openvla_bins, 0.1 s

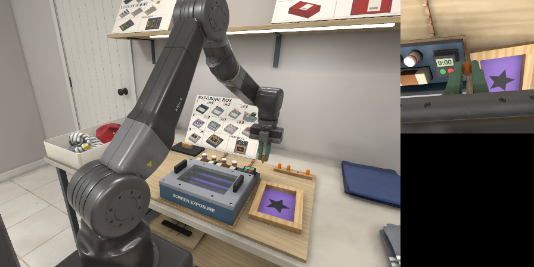R 240 90 812, -1 94 35, 87 18 -46, 13. Base. Camera 1286, 0 -94 -34

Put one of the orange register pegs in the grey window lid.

110 130 122 128 128 128 20 128 128 128
